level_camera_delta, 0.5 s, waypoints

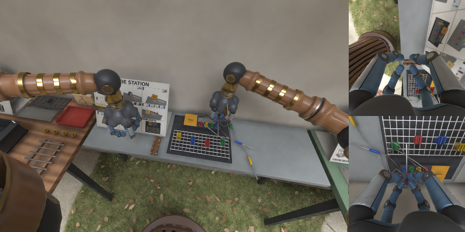R 231 635 516, 1 100 4, -59 -3 81, 8, tips 0 -14 177, 14 2 177, 2 14 177, -14 -2 176. L -211 601 411, 1 100 2, -57 -1 82, 29, tips 0 24 179, 25 0 179, 0 -24 179, -24 0 179. Base. Camera 770, 0 77 64, 100 0 0

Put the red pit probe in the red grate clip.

R453546445501500501492t500503498i493499496m498493496r507502496 L500500499500500500501t500500501i500500500m500500500r500500500 B500500500
